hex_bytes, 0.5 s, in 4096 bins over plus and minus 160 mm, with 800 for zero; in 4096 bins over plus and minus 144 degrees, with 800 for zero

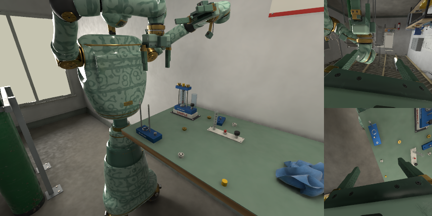R -22 84 660, 0 100 0, 76 0 66, 110. L 100 -101 676, -81 14 -58, 55 -20 -81, 110. Base. Camera 467, 0 39 92, 100 1 0

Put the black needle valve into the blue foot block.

80080080080080080000096883F8468098437DE000800800800
